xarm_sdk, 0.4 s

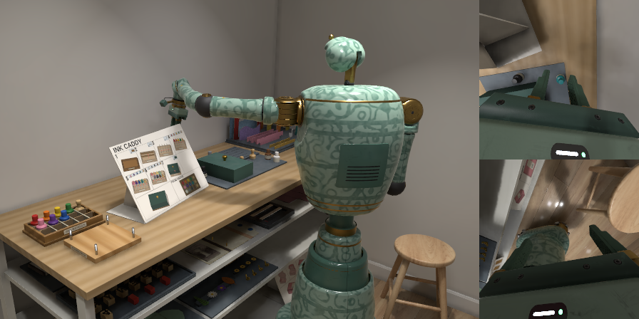R 351 -216 691, 0 0 -100, 0 -100 0, 110. L 418 680 1038, -8 18 -98, 92 39 0, 36. Base. Camera -1535 599 1573, 94 -11 -32, -11 -99 2
right.set_servo_cartesian([350.5, -215.5, 691.1, 179.9, 0.2, 0.0])
right.set_gripper_position(850)
left.set_servo_cartesian([417.9, 680.0, 1037.8, 180.0, -11.4, 112.8])
left.set_gripper_position(281)
base.move(0.0, 0.0, 0.0)

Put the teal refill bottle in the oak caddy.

right.set_servo_cartesian([350.8, -215.7, 690.8, 179.9, 0.2, 0.0])
left.set_servo_cartesian([458.0, 645.8, 971.4, 179.8, -11.4, 119.1])
